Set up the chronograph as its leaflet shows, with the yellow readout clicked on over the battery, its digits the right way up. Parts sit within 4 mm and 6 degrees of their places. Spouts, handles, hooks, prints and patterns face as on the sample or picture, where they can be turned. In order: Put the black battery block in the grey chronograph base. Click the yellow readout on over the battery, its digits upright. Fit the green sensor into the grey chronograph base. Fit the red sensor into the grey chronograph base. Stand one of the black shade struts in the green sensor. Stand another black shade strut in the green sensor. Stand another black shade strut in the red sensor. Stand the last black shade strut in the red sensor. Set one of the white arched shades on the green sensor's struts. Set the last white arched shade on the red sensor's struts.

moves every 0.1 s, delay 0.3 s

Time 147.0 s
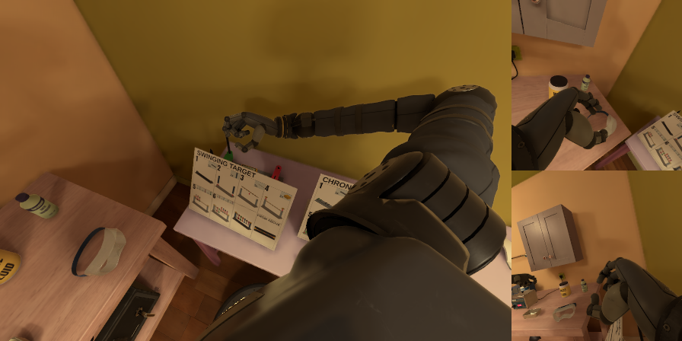C554 R479604350425538445434449555012t518528607i518566608m506544574r490540566l478539560e595565333 L372611255547558567582499442038t515480624i524427626m506427625r490460566l479461559e391536149 E460554

B430499511
B430499512
B430499512
B431499512
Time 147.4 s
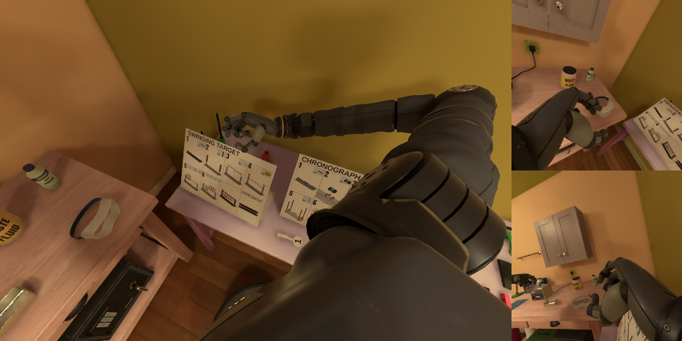C554 R479604350425538445434449555012t518528607i518566608m506544574r490540566l478539560e594566334 L372610255547558567582499442038t515480624i524427626m506427625r490460566l479461559e391536149 E460554

B433499511
B436499510
B440499510
B444499509
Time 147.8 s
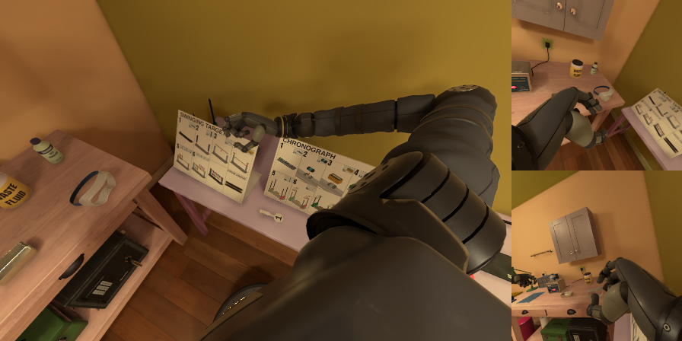C554 R479604350425538445434449555012t518528607i518566608m506544574r490540566l478539560e596566332 L372610255547558567582499443038t515480624i524427626m506427625r490460566l479461559e393536146 E460554

B448500508
B454500507
B460500508
B467500507
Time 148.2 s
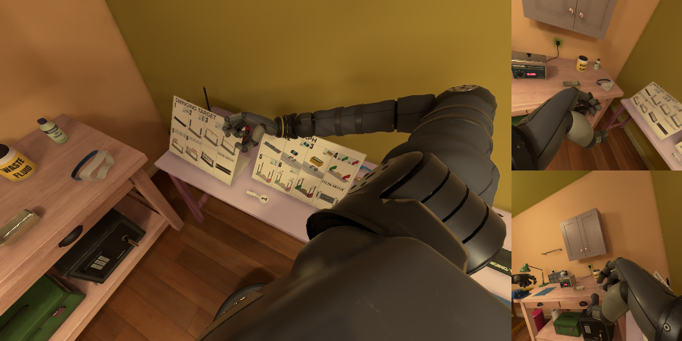C554 R479604350425538445434448555012t518528607i518566608m506544574r490540566l478539560e594566334 L372610255547558567582499443038t515480624i524427626m506427625r490460566l479461559e390536150 E460554

B473500505
B481500504
B488500502
hold
